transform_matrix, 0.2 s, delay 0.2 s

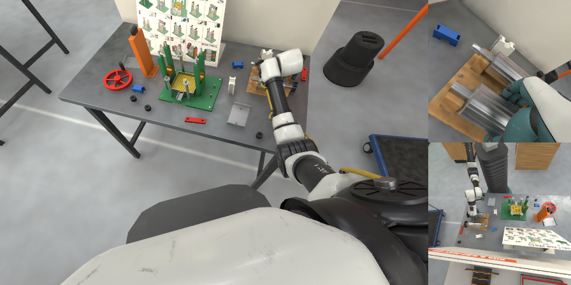R 583 -421 46, 0 -1 -100, 86 -50 0, 49, tips 15 14 124, 21 79 126, 4 79 126, -12 80 122, -28 80 109. Base. Camera 70 -21 638, 44 -12 -89, -25 -97 1
matrix: 0.503 0.864 -0.001 0.583 0.864 -0.503 -0.005 -0.421 -0.005 0.001 -1.000 0.046; gripper: 0.049; thumb: 0.015 0.014 0.124; index: 0.021 0.079 0.126; middle: 0.004 0.079 0.126; ring: -0.012 0.080 0.122; little: -0.028 0.080 0.109
base: 0.000 0.000 0.000

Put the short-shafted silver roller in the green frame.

matrix: 0.503 0.864 0.000 0.582 0.864 -0.503 0.004 -0.420 0.004 -0.002 -1.000 0.047; gripper: 0.031; thumb: 0.018 0.048 0.115; index: 0.020 0.060 0.121; middle: 0.004 0.069 0.122; ring: -0.012 0.074 0.121; little: -0.028 0.077 0.109
